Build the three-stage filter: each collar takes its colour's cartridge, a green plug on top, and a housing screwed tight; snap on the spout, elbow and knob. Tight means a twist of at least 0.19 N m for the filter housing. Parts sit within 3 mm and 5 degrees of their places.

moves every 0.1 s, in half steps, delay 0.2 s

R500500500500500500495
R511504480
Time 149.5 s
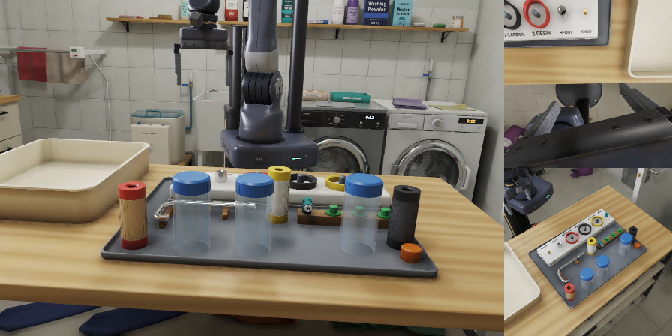C516 R471523511500600501402500478110e507439583

R531510449500500500488
R545516423
R551518410500500500492
R554520408
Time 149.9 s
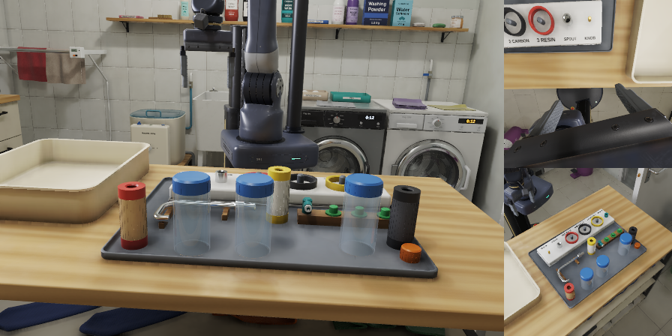C516 R476525502499600501402499478097e505440576

R556520406499498499491
R554518405
R554518405499500499492
R554520408499500499500
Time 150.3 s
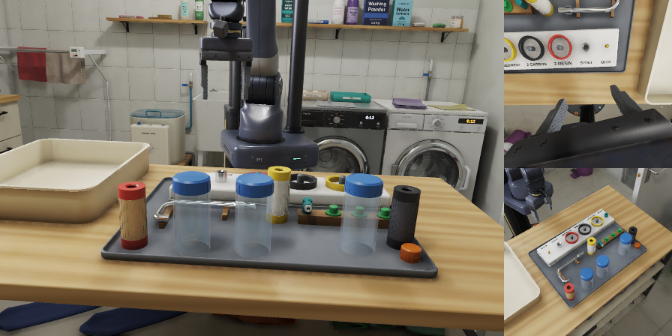C516 R489530481499600501403500477080e504444559

R554520408499500499491
R554518408
R554518408499498499495
R554518408
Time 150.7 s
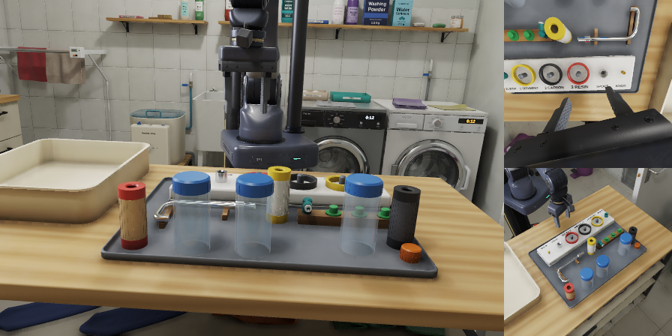C516 R501534461500600501403500477064e507452542

R553518409
R547518418
R540516430
R525508454
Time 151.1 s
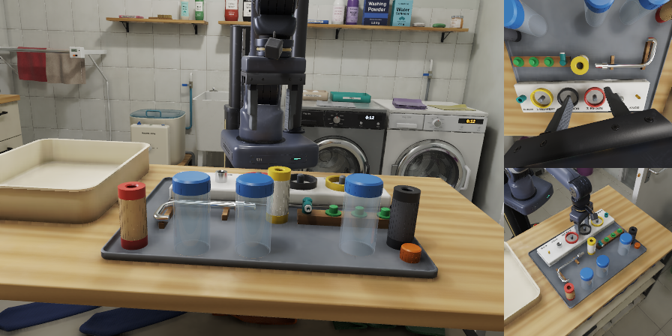C516 R513538441500600501403500476059e511466524

R511502483
R501498499
hold
hold
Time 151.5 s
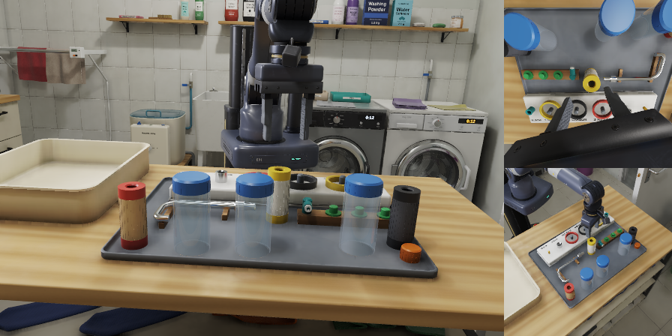C516 R516540435500600500403500476059e513472519

hold
hold
R497496503
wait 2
R499502501
R491524497
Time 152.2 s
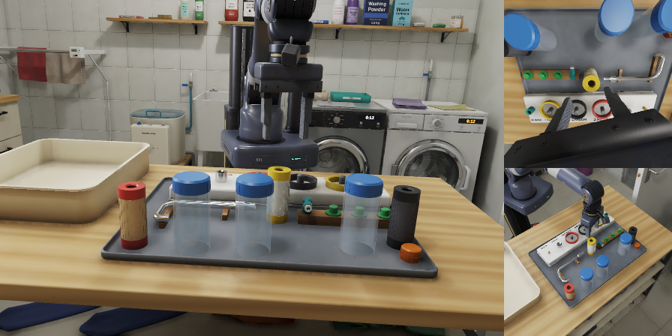C516 R516539435500600500403500476059e513472519

R486548494
R489562497500502503500
R496564501
R500564503
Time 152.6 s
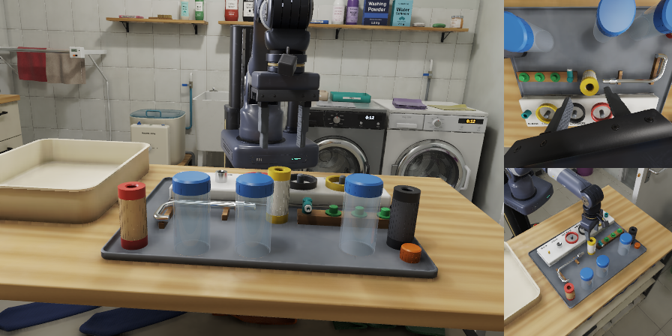C516 R514547434500600500403500477059e512474517

R499556501
R500532503
R500510503
hold
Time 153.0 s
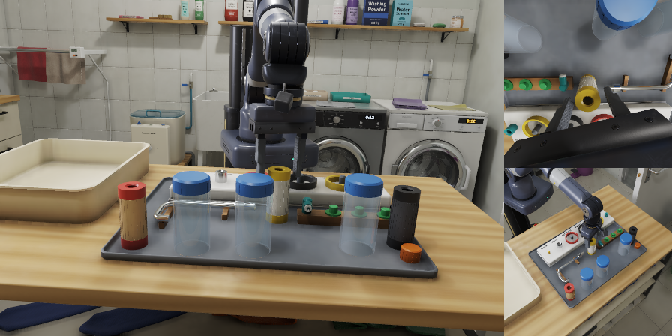C516 R514560434499600500403499477059e512477515

R500498500500500500460
R500498500500500500460
R500498503500500500460
R500498503500500500460
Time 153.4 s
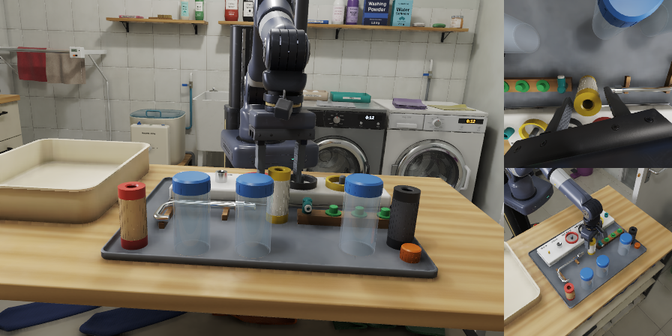C516 R514560434499600500403499477054e512477515

R499498501500500500460
R499498501500500500490
R499498501499500499490
R500498503499500499490
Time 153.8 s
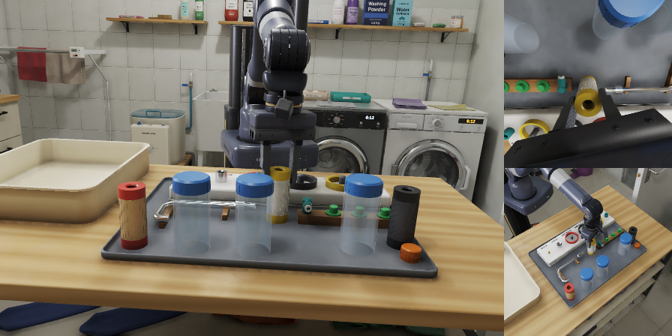C516 R514560434499600501403499477041e512477515

R500498503500500500500
hold
R499498501
hold
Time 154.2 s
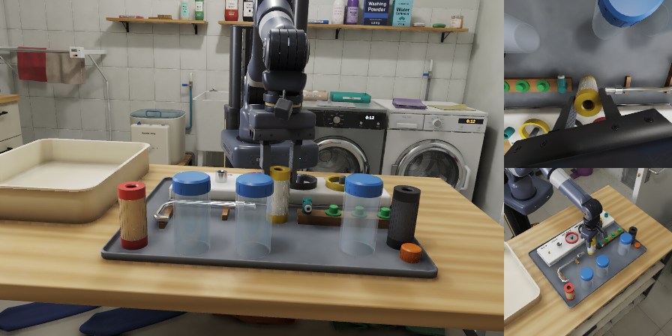C516 R514560434499600500403499477041e512477515

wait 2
R503464503
R509430508
R526416522
R544424535
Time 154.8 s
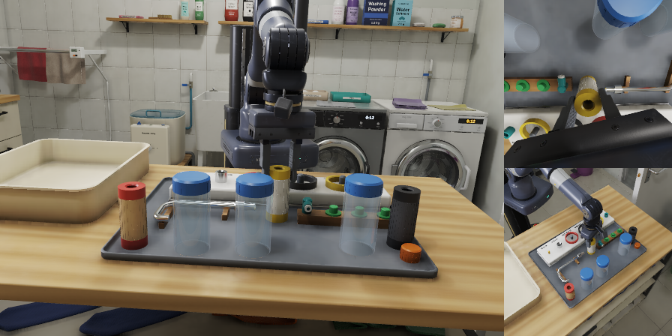C516 R515555434499600500403499477041e513474517

R561446549
R574468559
R580482561
R580486561
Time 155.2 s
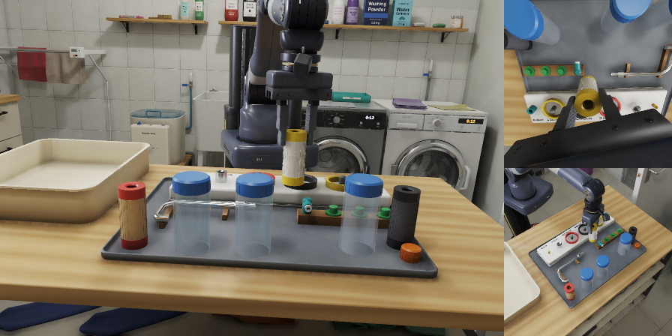C516 R525542443499600500403499477041e518464527

R580488561
R578492560
R560508548
R538524532
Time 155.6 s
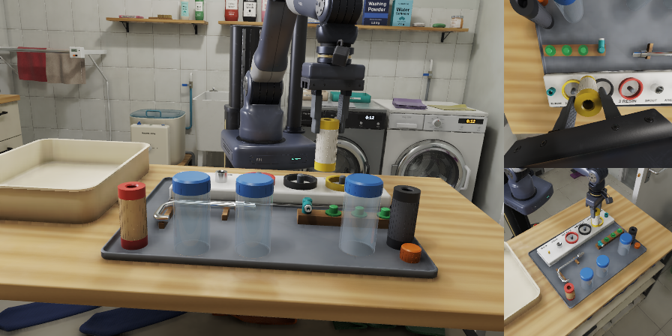C516 R543539456499600500403499477041e524457536

R517518517
R504506507
hold
hold
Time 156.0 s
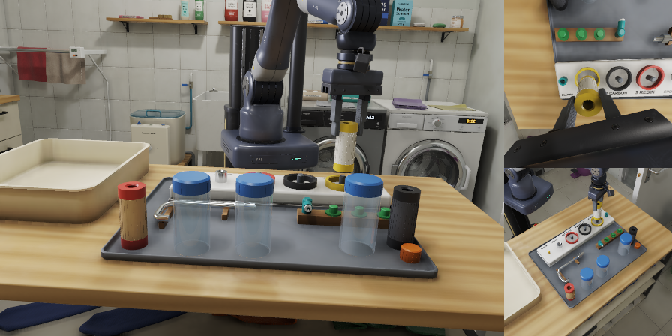C516 R550542462499600500403499477041e526456538

R499510499
R499522499
R499528499
R499528501
R499530501
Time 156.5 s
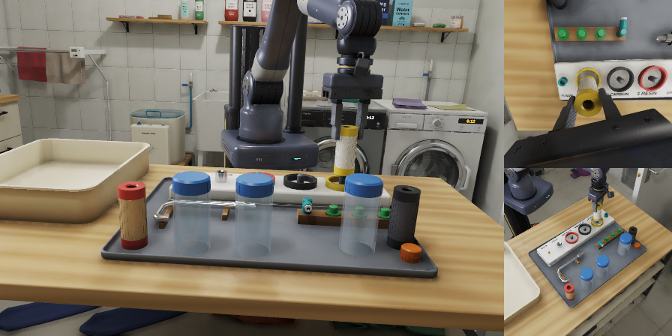C516 R550546461499600500403499477041e527457537

R499528501
R499516501
hold
hold
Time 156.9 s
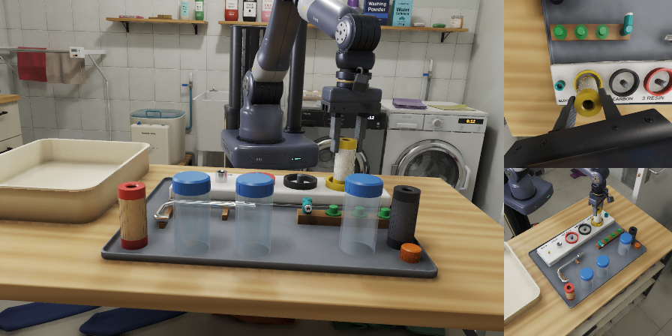C516 R550552461499600500403499477041e527459535

R499504501503500500512
hold
R499502501500500500500
hold
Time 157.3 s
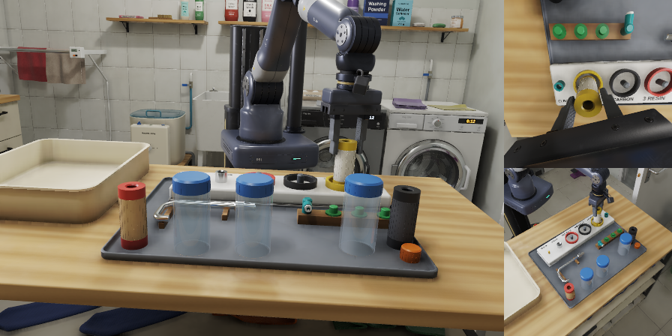C516 R550552461499600501403499477053e528459534

hold
hold
R499462501
R500430494499502499500
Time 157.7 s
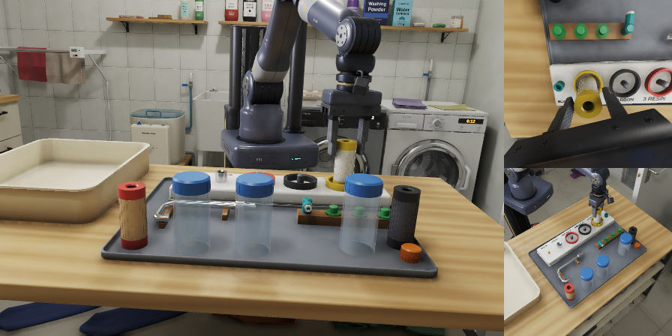C516 R550552461499600501403499477053e528459535

R509432459490506499500
R520462422482510502500
R527488401476512502500
R527504395473514499500
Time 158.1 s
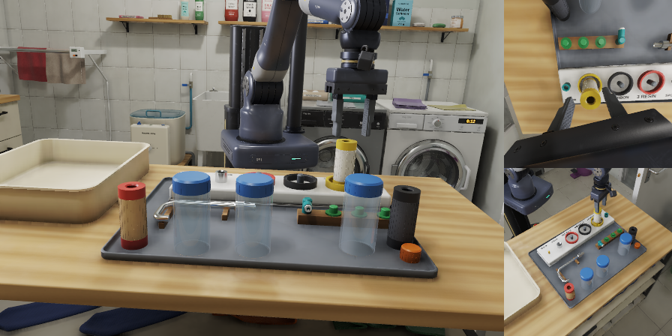C516 R553540452499600494402497481053e528460534

R526512394470516496500
R524512392469516497500
R526512391469516497500
R527514395470514496500
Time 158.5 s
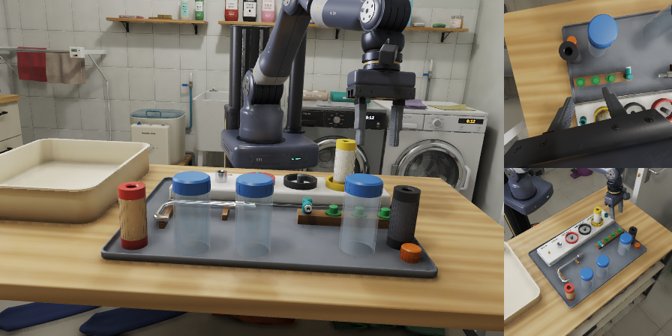C516 R559542429498596474400496493053e533471524

R522526415474512495500
R514534440479508496500
R507524470486504497500
hold
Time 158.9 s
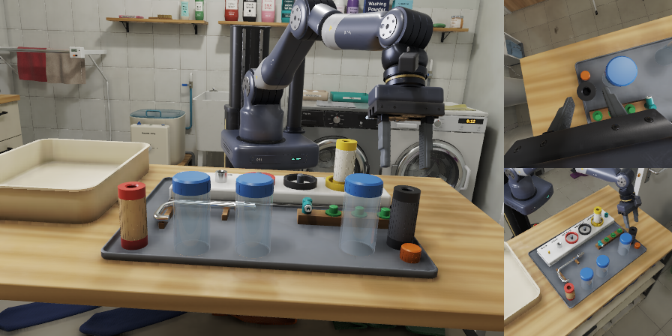C516 R564547412498591459400499502053e537482516

hold
hold
R497520500
R497542500
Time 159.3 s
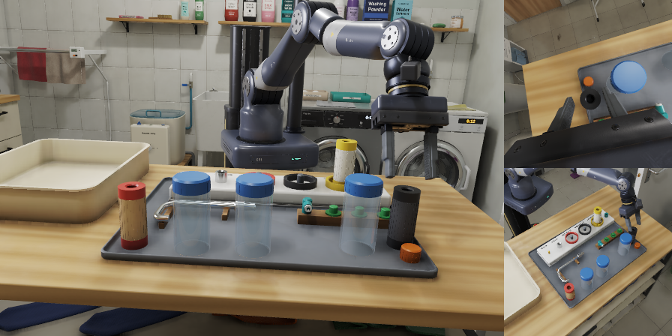C516 R565549410498589455400499503053e537484515

R497552500
R497544503
R497526503
hold
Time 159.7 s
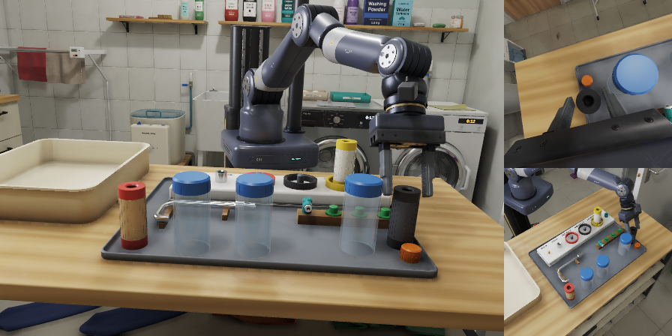C516 R565557409498589455400499503053e538486514

hold
R499498501500500500460
R499498501500500500460
R499498501500500500460
R500498503500500500460
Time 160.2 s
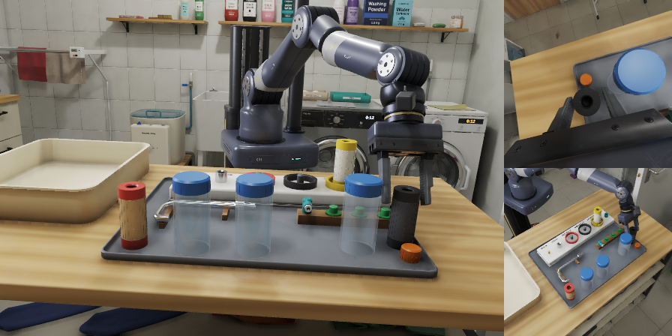C516 R565560409498589455400499503053e538487514

R500498503500500500490
R499498501499500499490
R497498503499500499490
hold
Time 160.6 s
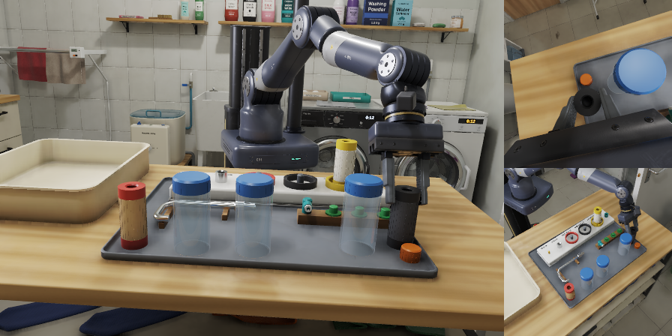C516 R565560410498589455400499503041e538487514

R499498501
hold
hold
hold
